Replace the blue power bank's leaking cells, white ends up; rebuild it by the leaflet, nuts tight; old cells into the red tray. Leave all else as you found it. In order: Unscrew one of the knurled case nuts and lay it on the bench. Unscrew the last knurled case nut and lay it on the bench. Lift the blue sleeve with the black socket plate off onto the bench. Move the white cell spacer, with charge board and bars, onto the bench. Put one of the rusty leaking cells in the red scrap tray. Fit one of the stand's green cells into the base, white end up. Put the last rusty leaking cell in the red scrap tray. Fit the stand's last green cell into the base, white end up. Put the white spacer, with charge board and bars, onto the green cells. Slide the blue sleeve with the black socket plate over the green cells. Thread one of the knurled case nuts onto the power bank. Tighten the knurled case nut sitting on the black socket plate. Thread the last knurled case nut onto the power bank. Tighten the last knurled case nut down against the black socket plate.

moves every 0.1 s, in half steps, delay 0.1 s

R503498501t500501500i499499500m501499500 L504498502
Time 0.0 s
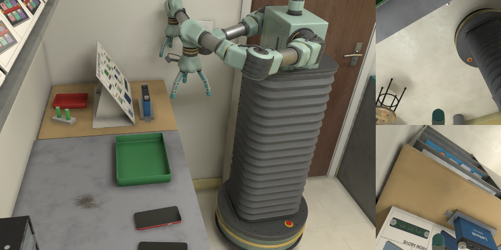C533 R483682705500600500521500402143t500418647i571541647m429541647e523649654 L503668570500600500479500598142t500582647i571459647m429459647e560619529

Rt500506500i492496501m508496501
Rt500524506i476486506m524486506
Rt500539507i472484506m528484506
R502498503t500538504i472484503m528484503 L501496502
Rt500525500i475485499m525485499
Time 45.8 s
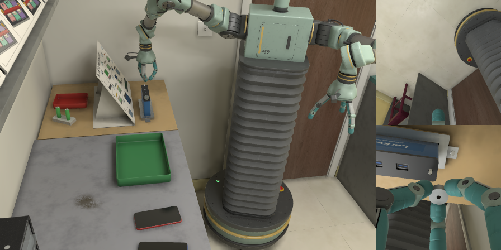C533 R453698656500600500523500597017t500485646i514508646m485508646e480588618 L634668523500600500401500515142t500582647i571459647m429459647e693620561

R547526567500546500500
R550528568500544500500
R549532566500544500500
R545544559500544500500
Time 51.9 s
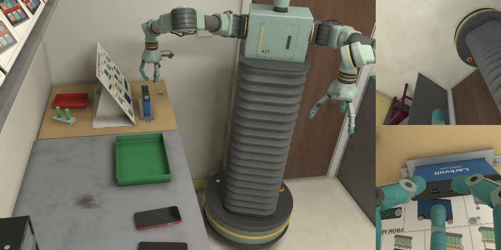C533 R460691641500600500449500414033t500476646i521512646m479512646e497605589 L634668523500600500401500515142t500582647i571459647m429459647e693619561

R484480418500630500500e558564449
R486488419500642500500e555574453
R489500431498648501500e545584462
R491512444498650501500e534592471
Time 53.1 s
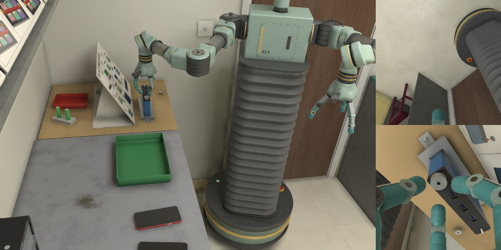C533 R456697618500600501447500585033t500476646i521512646m479512646e512642578 L634668523500600500401500515142t500582647i571459647m429459647e693619561

hold
hold
R501508502500512500500
R501520502500524500500
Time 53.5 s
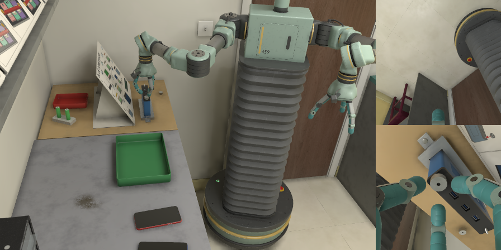C533 R456698618500600500449500586033t500476646i521512646m479512646e512642578 L634668523500600500401500515142t500582647i571459647m429459647e693620561

R502530503500534500500e508562509
R502532503500534500500e507568512
R502522503498526501500e507560512
Re506534506
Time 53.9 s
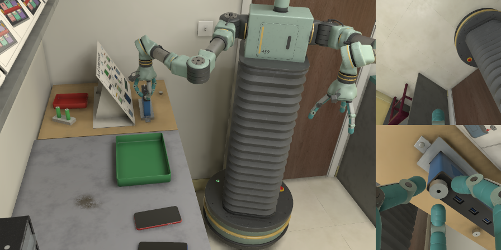C533 R456702618500600501465500594033t500476646i521512646m479512646e512649579 L634668523500600500401500515142t500582647i571459647m429459647e693619561

hold
R501498502
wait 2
Rt500505500i497498500m504498500
Re504512502
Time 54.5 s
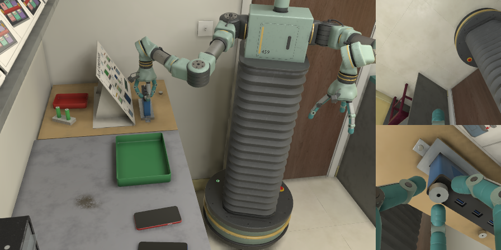C533 R456704618500600500469500595033t500476646i521512646m479512646e512653580 L634668523500600500401500515142t500582647i571459647m429459647e693620561

Ri497498500
Rt500505500i496498500m504498500
Rm504498500
Rt500505500i496498500m504498500
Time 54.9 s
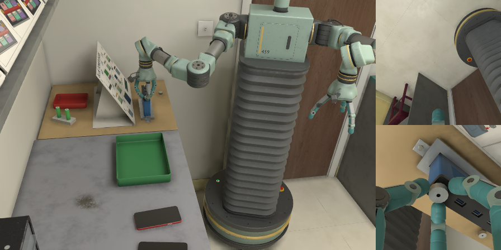C533 R455703618500600500469500595024t500481646i518510646m483510646e512654580 L634668523500600500401500515142t500582647i571459647m429459647e693619561

Rt500499500i496498500m501499500
Ri496498500m499500500
Rt500503499i499499499m503498499
Rt500507498i495497497m507496497
R501498502
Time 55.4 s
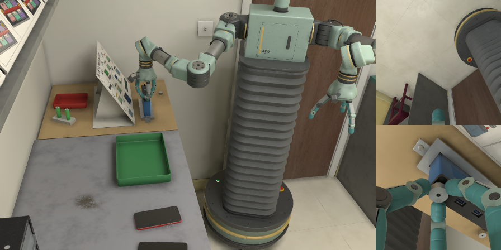C533 R455703618500600500469500595019t500483647i515509647m485509647e512654580 L634668523500600500401500515142t500582647i571459647m429459647e693620561

Rt500507497i493496496m508496496
Rt500507497
hold
R499496503500476500500e503506501
R501496502500434500500
R501496502500392500500
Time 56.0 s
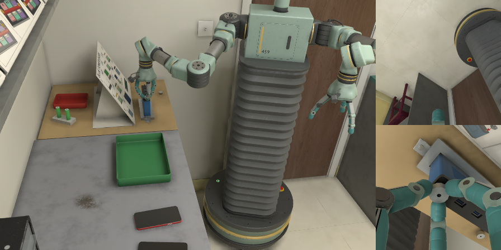C533 R455704618500600500463500593017t500484647i514509646m486508646e512655580 L634668523500600500401500515142t500582647i571459647m429459647e693620561

R501498502500370500500
R501496502500360500500
R501498502500358500500t500507497i493495497m510496496
R501496502500358500500t500508496i492494496m511496495e499448491
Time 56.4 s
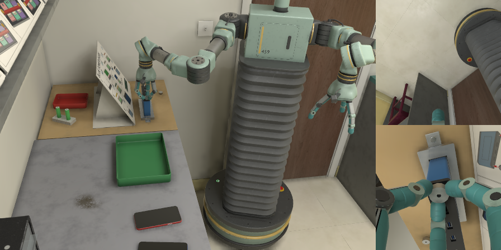C533 R456704618500600500411500546017t500484647i514509646m485508646e512649579 L634668523500600500401500515142t500582647i571459647m429459647e693619561

R501496502500358500500t500509496i491493495m512495494
R501496502500358500500
R501498502500358500500e498444494
R501498502500358500500i490494495
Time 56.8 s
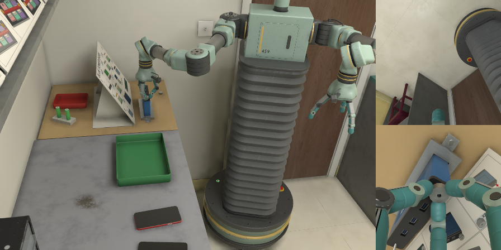C533 R455704618500600500405500468016t500485646i514509646m486508646e511641578 L634668523500600500401500515142t500582647i571459647m429459647e693619561

R501496502500358500500
R501496502500358500500
R501496502500358500500
R501496502500358500500
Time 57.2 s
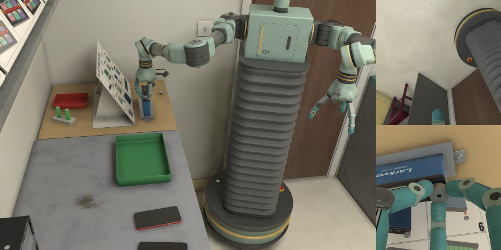C533 R455704619500600500457500410016t500485646i514509646m486508646e510632578 L634668523500600500401500515142t500582647i571459647m429459647e693620561

R503496501500358500500m512496495e493446507
R503496501500358500500
R503498501500358500500
R503498501500358500500
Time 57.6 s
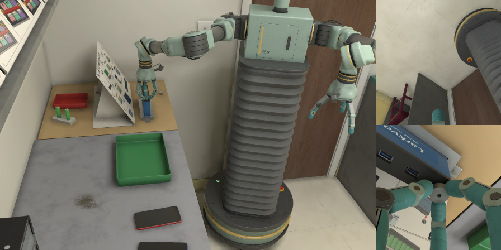C533 R455704618500600500536500407016t500485646i514509646m486508646e508623579 L634668523500600500401500515142t500582647i571459647m429459647e693620561

R503498501500358500500
R502498503500358500500
R502496503500358500500e486448519
R502498503500358500500
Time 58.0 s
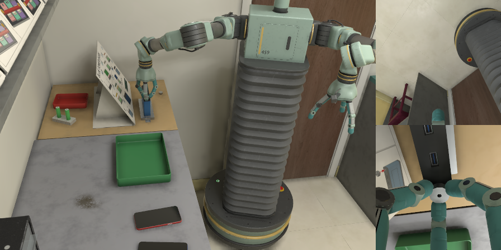C533 R455704618500600500592500461016t500485646i514509646m486509646e506615581 L634668523500600500401500515142t500582647i571459647m429459647e693620561

R502498503500358500500
R502498503500358500500
R502498503500358500500m513496494
R502498503500358500500
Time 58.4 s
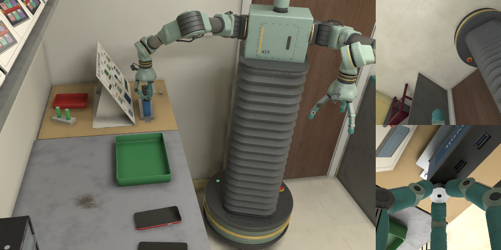C533 R455704618500600500592500539016t500485646i514509646m486509646e503606585 L634668523500600500401500515142t500582647i571459647m429459647e693620561

R502498503500358500500e478448536
R502498503500358500500
R500498504500358500500
R500498504500358500500i491494496e467444556
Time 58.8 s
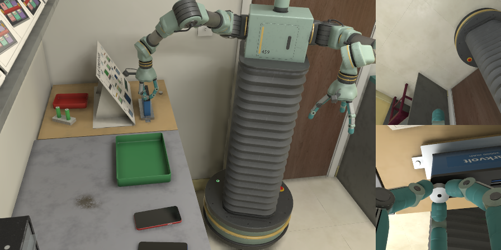C533 R456703618500600500536500593016t500485646i514509646m486509646e499597591 L634668523500600500401500515142t500582647i571459647m429459647e693620561

R500498504500358500500
R500498504500358500500i490494495m512496494e455442583
R500498504499358498500e445442604
R499498503497382499500e449454599
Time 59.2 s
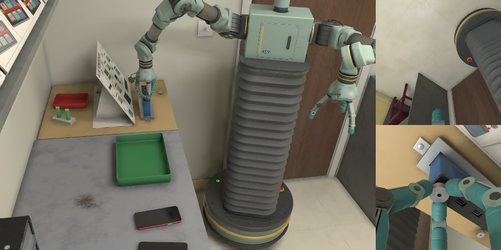C533 R456703618500600501457499590016t500485646i515509646m487509646e493588602 L634668523500600500401500515142t500582647i571459647m429459647e693620561

R498498501498424501500i491495496
hold
hold
Rt501509496i489495495
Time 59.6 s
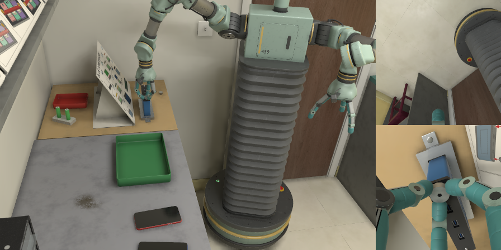C533 R455703618500600500423500564016t500485646i515508646m487509646e487581615 L634668523500600500401500515142t500582647i571459647m429459647e693620561

hold
R501498502500502500500t501506497i492496496m508497496
R501498502500512500500t500502499i497498499m503499499e498502501
R502498503500530500500t500499500i501500500m499500500
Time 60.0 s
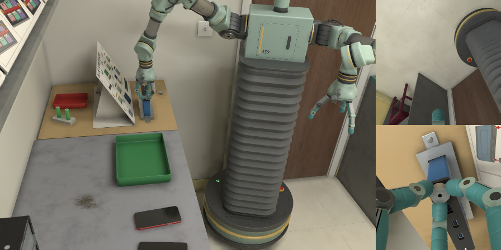C533 R455703618500600500424500564017t500485646i515509646m487509646e487581615 L634668523500600500401500515142t500582647i571459647m429459647e693620561

R502498503500566500500t500498500i502501500m498501500
R502498503500600500500t500497500i503502500m497501500
R501498502500626500500t500496500i503502500m496502500e532530430
R501498502500636500500t500495500i503502500m496501500
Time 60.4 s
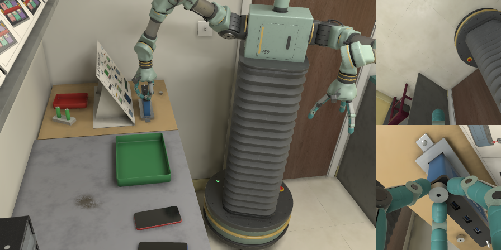C533 R456704619500600500453500588023t500482647i517510647m485511646e487582613 L634668523500600500401500515142t500582647i571459647m429459647e693620561

R500496500498640501500t500496500i501501500
R503496501498640501500
R503496501499640503500
R502498503500638500500m499500500
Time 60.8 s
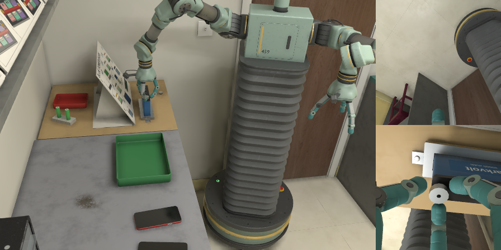C533 R455703618500600500530500595029t500477647i519511647m481511646e493588602 L634668523500600500401500515142t500582647i571459647m429459647e693619561

R501498502500638500500
R501498502500640500500
R501498502500640500500
R501498502500640500500
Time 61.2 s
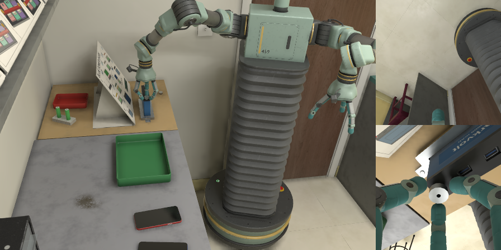C533 R455704618500600500589500545029t500477647i519511647m481511646e498596592 L634668523500600500401500515142t500582647i571459647m429459647e693619561

R504496502500640500500
R504496502500640500500
R502496503500640500500e525554468
R501498502500640500500
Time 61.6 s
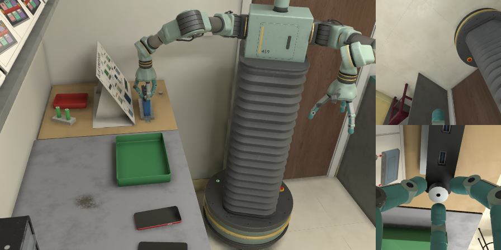C533 R455703618500600500595500468029t500477647i519511647m481511646e503605585 L634668523500600500401500515142t500582647i571459647m429459647e693619561

R501498502500640500500
R501498502500640500500e521552477
R501498502500640500500
R502498503500640500500
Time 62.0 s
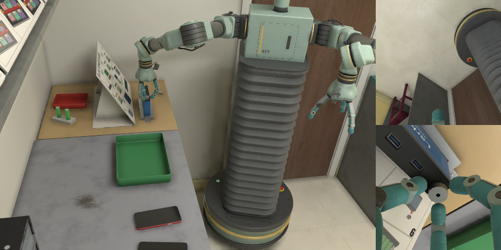C533 R455703618500600500544500410029t500477647i519511647m481511646e506614581 L634668523500600500401500515142t500582647i571459647m429459647e693619561

R502498503500640500500e516552485
R502496503500640500500
R501498502500640500500
R501498502500640500500e516556488
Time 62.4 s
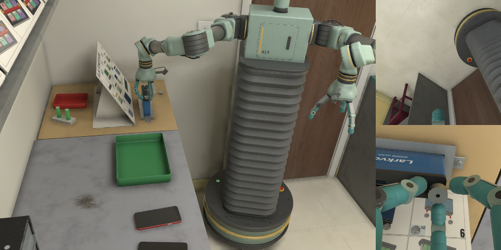C533 R455703618500600500466500406029t500477647i519511647m481511646e508622579 L634668523500600500401500515142t500582647i571459647m429459647e693620561

R501498502500640500500
R501496502500640500500
R502498503500640500500e515550493
R502498503500640500500
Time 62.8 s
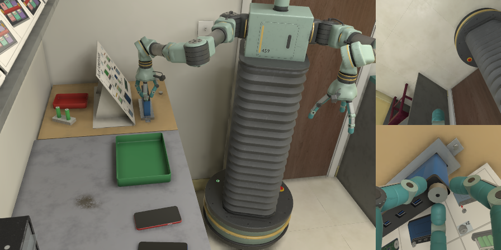C533 R455703618500600500409501458029t500477647i519511647m481511646e510631578 L634668523500600500401500515142t500582647i571459647m429459647e693619561

R501498502499642503500
R501496502501642502500
R501496502500640500500e509554504
R502498503500632500500
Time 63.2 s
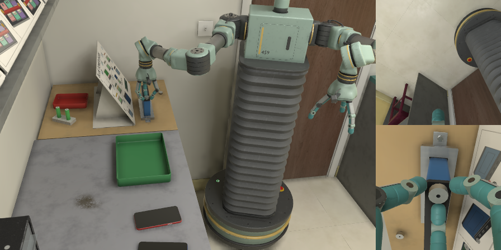C533 R455703618500600501407500536029t500477647i519511647m481511646e511640577 L634668523500600500401500515142t500582647i571459647m429459647e693620561

R501498502498596501500
hold
R501498502498520501500
hold
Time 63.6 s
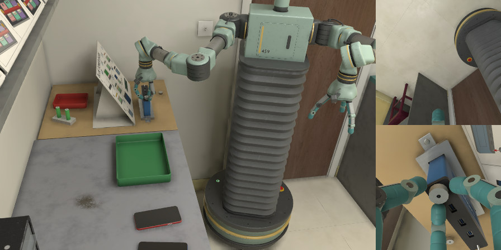C533 R455704618500600500436500577029t500477647i519511647m481511646e512646578 L634668523500600500401500515142t500582647i571459647m429459647e693619561

hold
hold
Rt500505500i496497500m504498500
hold
R502498503t500505500i496497500
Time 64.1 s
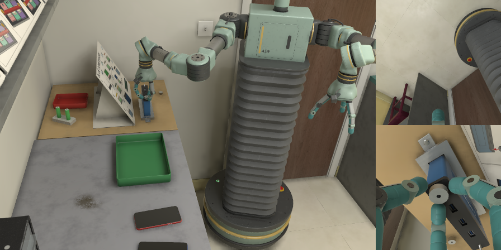C533 R455704618500600500437500578026t500479647i518510647m482511646e512646578 L634668523500600500401500515142t500582647i571459647m429459647e693619561

Rt500505500i495497500m504498500
Rt500505500i495498500m504498500
Rt500501500i499500500
Rt500503498i496498497m503498498
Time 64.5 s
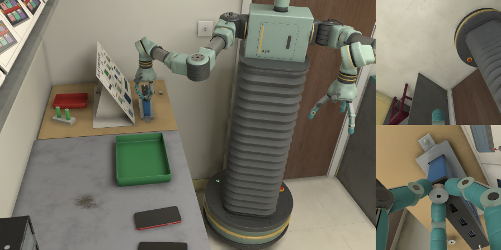C533 R456703618500600500437500578018t500484648i515508648m485509647e512646578 L634668523500600500401500515142t500582647i571459647m429459647e693619561

Rt500506497i491495495m507496496
Rt500509496i489494494m509494495
Rt500507497i491495496m507496497
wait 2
R502496503500476500500m507496496e502488496
R502496503500432500500
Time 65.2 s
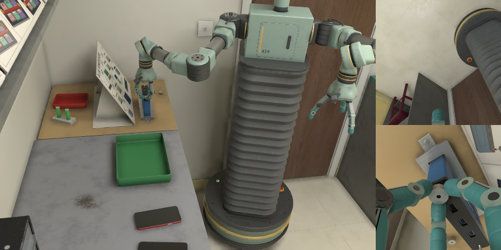C533 R456704618500600500437500577017t500484647i514508647m486509646e512647578 L634668523500600500401500515142t500582647i571459647m429459647e693619561

R500496504500390500500
R500496504500366500500e498450494
R500496504500356500500
R502496503500354500500t500508496i491494495m509496496
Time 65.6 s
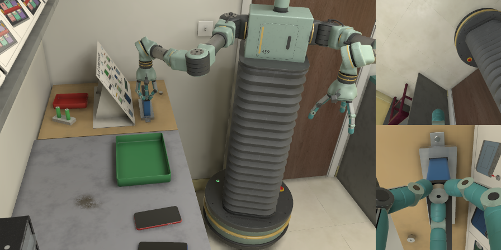C533 R456704618500600500404500530017t500484647i514508647m485508646e511641578 L634668523500600500401500515142t500582647i571459647m429459647e693619561

R501498502500354500500i489493494m510495495e496446498 Le493502497
R501496502500354500500t500509496
R501496502500354500500
R501496502500354500500
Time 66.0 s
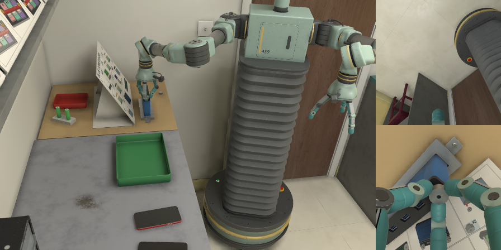C533 R456704618500600500414500450016t500484646i514508646m486508646e510631578 L634668523500600500401500515142t500582647i571459647m429459647e693619561

R501496502500354500500e493446507
R501496502500354500500
R501496502500352500500
R501496502500352500500
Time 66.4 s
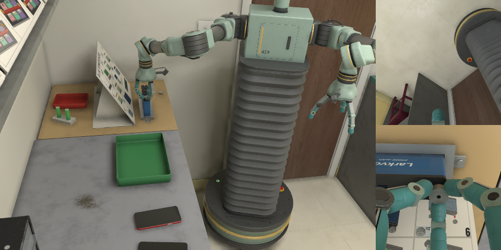C533 R456704619500600500478500402016t500484646i514508646m486508646e508623579 L634668523500600500401500515142t500582647i571459647m429459647e693620561

R501496502500352500500
R501496502500354500500e490450514
R501496502500354500500
R503496501500354500500
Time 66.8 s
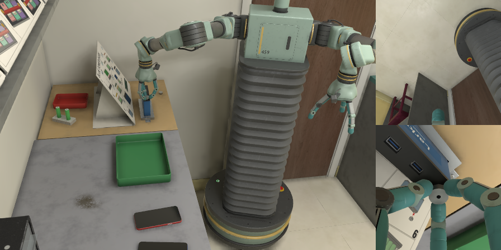C533 R455704619500600500558500418016t500484646i514507646m486508646e506614581 L634668523500600500401500515142t500582647i571459647m429459647e693620561

R503498501500354500500e484448524
R503496501500354500500
R503496501500354500500
R503496501500354500500
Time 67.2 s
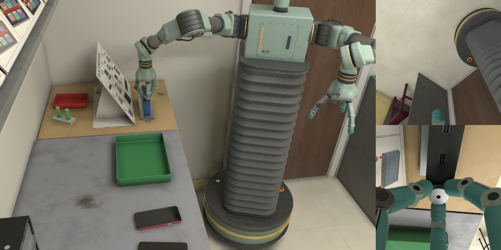C533 R455704619500600500599500487016t500484646i514507646m486508646e503605586 L634668523500600500401500515142t500582647i571459647m429459647e693619561

R502498503500354500500
R502496503500354500500e472446546
R502496503499354498500
R502496503499354498500
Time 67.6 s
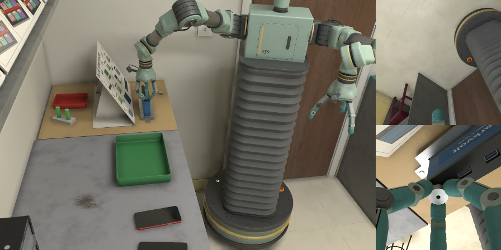C533 R455704618500600501576500564016t500484646i513507646m485508646e499597592 L634668523500600500401500515142t500582647i571459647m429459647e693619561

R502498503500354500500
R502498503498354501500
R504498502500354500500
R502496503500354500500
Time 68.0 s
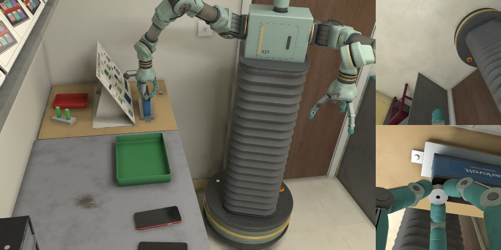C533 R455704618500600500504500600016t500484647i513507646m485508646e493588602 L634668523500600500401500515142t500582647i571459647m429459647e693619561

R502496503500354500500e462470571
R502498503499354498500e456472587
R502498503500378500500
R499498503498422501500e476492548
